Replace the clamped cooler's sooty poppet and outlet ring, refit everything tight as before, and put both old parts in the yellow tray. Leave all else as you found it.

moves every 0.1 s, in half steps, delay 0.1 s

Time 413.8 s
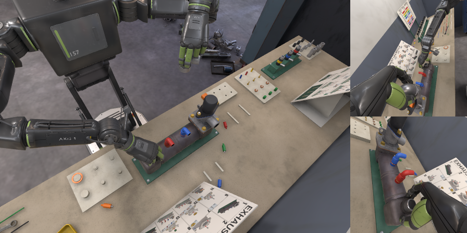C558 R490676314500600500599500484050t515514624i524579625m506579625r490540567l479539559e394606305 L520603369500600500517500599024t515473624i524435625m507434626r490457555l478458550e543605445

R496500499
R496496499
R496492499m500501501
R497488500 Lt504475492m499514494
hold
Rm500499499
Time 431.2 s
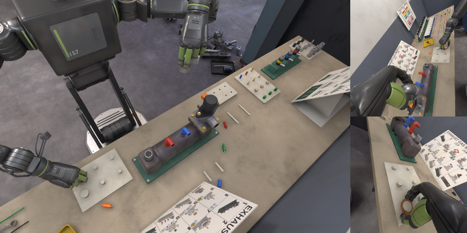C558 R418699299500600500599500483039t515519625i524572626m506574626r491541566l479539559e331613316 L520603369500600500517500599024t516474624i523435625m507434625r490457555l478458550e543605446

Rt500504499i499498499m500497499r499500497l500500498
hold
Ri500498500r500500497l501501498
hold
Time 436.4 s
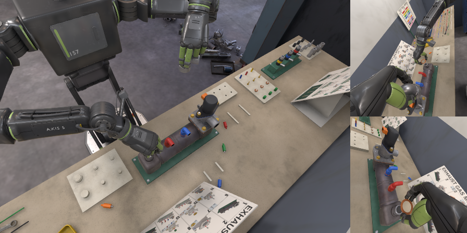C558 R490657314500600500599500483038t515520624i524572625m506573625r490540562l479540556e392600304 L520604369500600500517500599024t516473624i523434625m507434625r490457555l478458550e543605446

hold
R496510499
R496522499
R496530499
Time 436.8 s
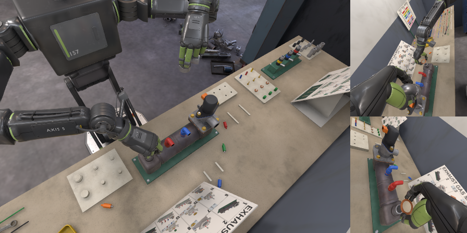C558 R490660314500600500599500483038t515520624i524572625m506573625r490540562l479540556e392602304 L520604369500600500517500599024t516473624i523434625m507434625r490457555l478458550e543605446

R497534500
R497532500
R497526500
R496520502
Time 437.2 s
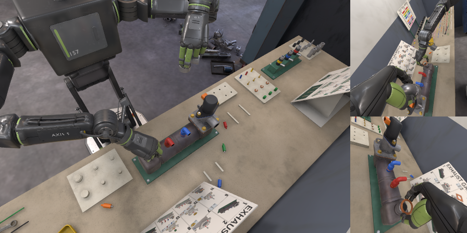C558 R490666314500600500599500483038t515520624i524572625m506573625r490540562l479540556e392605304 L520604369500600500517500599024t516473624i523434625m507434625r490457555l478458550e543605446

R497512503
R499506502
R499502502
hold
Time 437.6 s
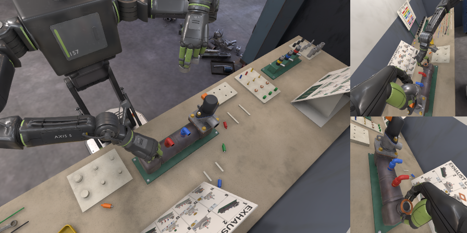C558 R490669314500600500599500483038t515520624i524572625m506573625r490540562l479540556e392607304 L520604369500600500517500599024t516473624i523434625m507434625r490457555l478458550e543605446

R495500503
R493500502
R494500498
R495498496
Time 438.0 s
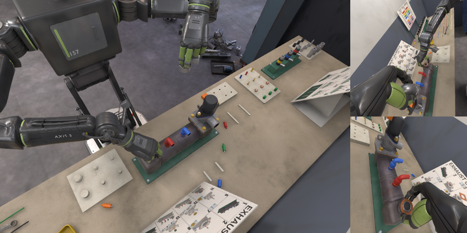C558 R490669314500600500599500483038t515520624i524572625m506573625r490540562l479540556e392607304 L520604369500600500517500599024t516473624i523434625m507434625r490457555l478458550e543605446

R495498496
R500498497
R501500498
R502500501
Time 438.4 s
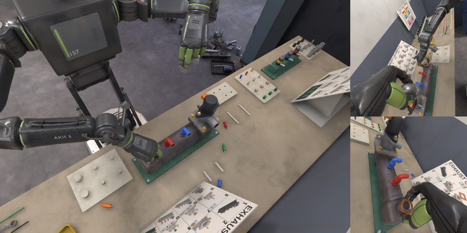C558 R490670313500600500599500483038t515520624i524572625m506573625r490540562l479540556e392607304 L520604369500600500517500599024t516473624i523434625m507434625r490457555l478458550e543605446

R499500504
R498500506
R496500505
R493498502
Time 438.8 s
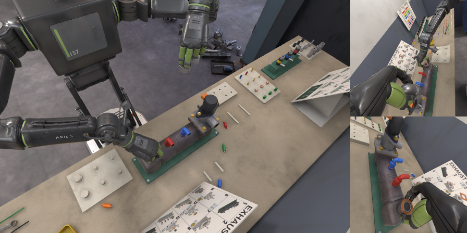C558 R490670314500600500599500483038t515520624i524572625m506573625r490540562l479540556e393608304 L520604369500600500517500599024t516473624i523434625m507434625r490457555l478458550e543605446

R492498501
R493498499e500496500
R494500498e500496500
R495500496e500498500
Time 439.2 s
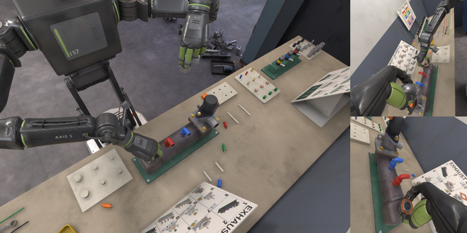C558 R490670314500600500599500483038t516521624i524572626m506574625r490540562l479540556e392607304 L520603369500600500517500599024t516473624i523434625m507434625r490457555l478458550e543604446

R498500496
R498502499
R497506500
R497510500 Lt501474491i499512496m498514494
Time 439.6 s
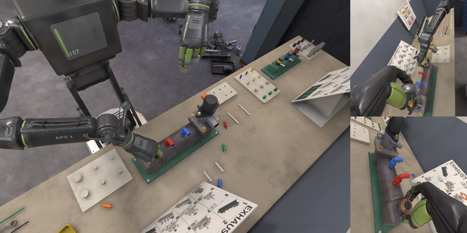C558 R490671314500600500599500483037t516521624i524572625m506574625r490540562l479540556e392608304 L520603369500600500517500599024t516473624i523434625m507434625r490457555l478458550e543605446

R497512503
R497510503i500499500
R499508502t499493501i500508500m500508501r500501503l500500503
R499506502t499492501i500509500
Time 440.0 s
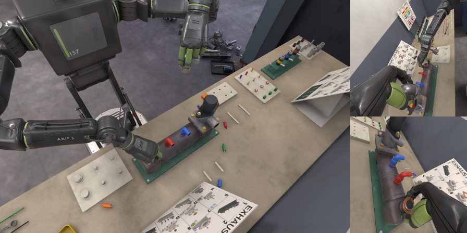C558 R490674314500600500599500483034t515522624i524571625m506571625r490541562l479540556e393609305 L520604369500600500517500599024t515473624i524435625m505434625r490457555l478458550e543605446

Rr500500502l500500502
Rt500497500r500500502l500500501
Rr500499501
Rr500499501
Rl500499501
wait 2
R497486500l501500500
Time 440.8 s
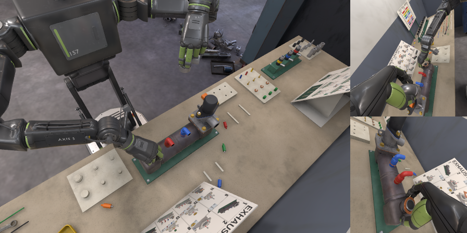C558 R490675314500600500599500483050t515515625i524580625m506579626r490540566l478539559e393610305 L520604369500600500517500599024t515473624i524435625m505434625r490457555l478458550e543605446

R497474500
R497466500
R496464502
R497462500
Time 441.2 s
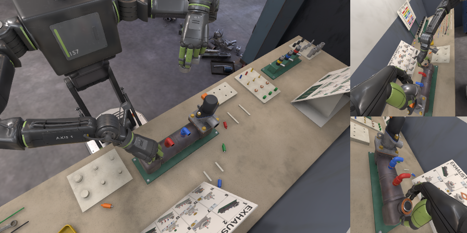C558 R490669314500600500599500483050t515515625i524580625m506579626r490540566l479539559e392607304 L520604369500600500517500599024t515473624i524435625m505434625r490457555l478458550e543605446

R497462500
R496466502e501480498
R497474500e502482501
R497486500
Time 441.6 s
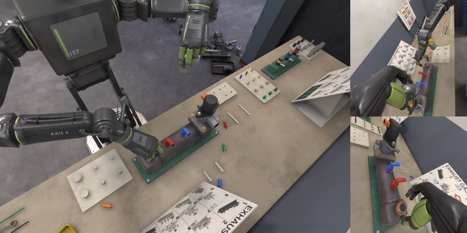C558 R490662314500600500599500483050t515515625i524580625m506579626r490540566l479539559e392602304 L520603369500600500517500599024t515473624i524435625m505434625r490457555l478458550e543605446

hold
hold
hold
hold
R497498500500490500500t500501500i500499500m500499500
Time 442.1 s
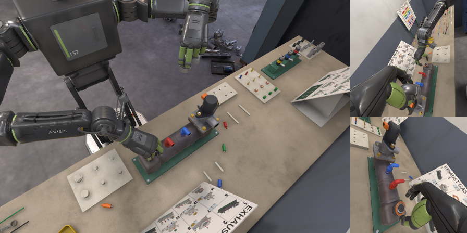C558 R490661314500600500599500483050t515515625i524580625m506579626r490540566l479539559e392602304 L520603369500600500517500599024t515473624i524435625m505434625r490457555l478458550e543605446

R497500500500478500500
R497500500500472500500t501504500i500498500m500498500r500500499l500500499
R497502500501468498500t500504500i500496500m500497500r499500500l500500501
R499502502501466498500i500498500l500500499
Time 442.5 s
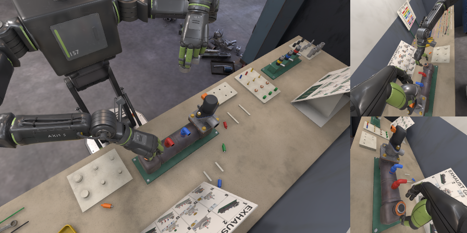C558 R490662314500600500600500497048t515516625i524579625m506578626r490540566l479539559e391603304 L520604369500600500517500599024t515473624i524435625m505434625r490457555l478458550e543605446

R497502503500466500500t500503500i500496500m500497500r500500501l500500501
R496502502500466500500t500504500i500498500r500500499l500500499
R497502500500466500500t500503500i500496500m500497500r500500501l500500501e515514504
R497502500498464499500t500503499m500497499r500500499l500500499
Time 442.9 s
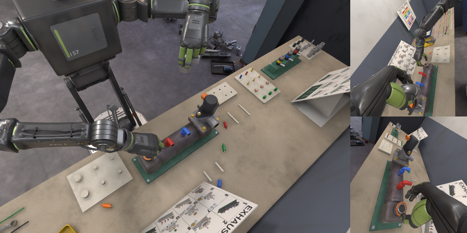C558 R490663314500600500597500525038t515521625i524574625m506574626r490540565l479539559e393608305 L520604369500600500517500599024t515473624i524435625m505434625r490457555l478458550e543605446

R497500500498464499500t500502500i500497500m500497500r500500501l500500501
R496502502500466500500t500503500m500498500r500501499l500500499
R496502502500468500500t500502500i500498500m500498500r500500501l501500500
R497502500500472500500t500503500i500498500r500500499
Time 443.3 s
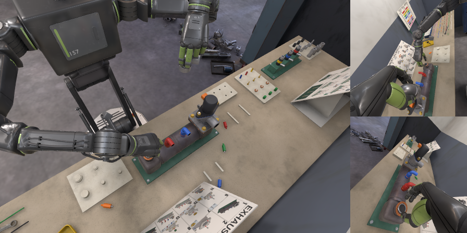C558 R490663314500600500588500547033t515523624i524571625m506571625r490540566l478539559e396611306 L520604369500600500517500599024t515473624i524435625m505434625r490457555l478458550e543605446

R497500500500478500500t500499500i500499500r500500501
R497500500500488500500t500499500
Rt500499500
hold
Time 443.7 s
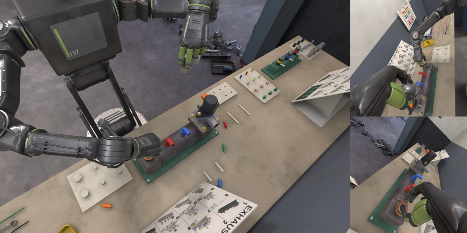C558 R490664314500600500579500561031t515524624i524570625m506570625r490540566l479539559e399613307 L520604369500600500517500599024t515473624i524435625m505434625r490457555l478458550e543605446

R496496502
hold
hold
hold
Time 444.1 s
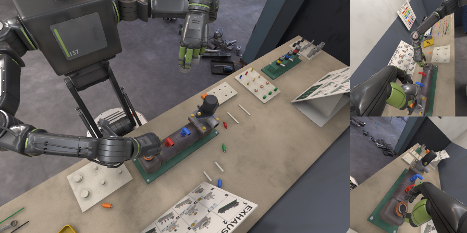C558 R490664314500600500579500561031t515524624i524570625m506570625r490540566l479539559e399613307 L520603369500600500517500599024t515473624i524435625m505434625r490457555l478458550e543605446

R497508500
R496518499
R496518499
R497512500
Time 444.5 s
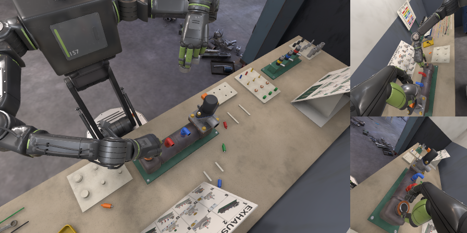C558 R490667314500600500580500561031t515524624i524570625m506570625r490540566l479539559e399615307 L520604369500600500517500599024t515473624i524435625m505434625r490457555l478458550e543605446

R496510502
R496512502
R497512500
R497512500i500499500e504500501
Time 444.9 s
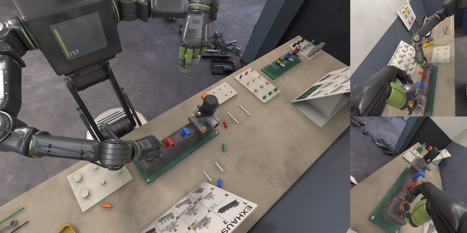C558 R490670314500600500579500561031t515524624i524570625m506570625r490540566l479539559e399616307 L520604369500600500517500599024t515473624i524435625m505434625r490457555l478458550e543605446

R497510500
R497508500
R497504500
hold
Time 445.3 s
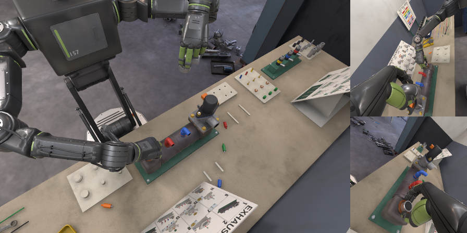C558 R490672314500600500579500561031t515524624i524569625m506570625r490540566l479539559e399617307 L520603369500600500517500599024t515473624i524435625m505434625r490457555l478458550e543605446

hold
R497484500t500498500i500502500m500502500
R496470502t500495500i500505500m500505500 Lt503474491i498513496m501513494
R496464502m500504500
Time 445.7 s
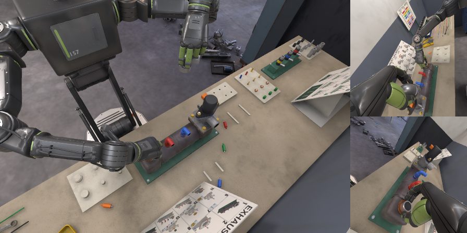C558 R490669314500600500580500561035t515522624i524571625m506572625r490540566l479539559e399615307 L520604369500600500517500599024t515473624i524435625m506434625r490457555l478458550e543605446

R496464502t500495500i500505500m500505500
R497464500
R497470500m500502500
R497482500
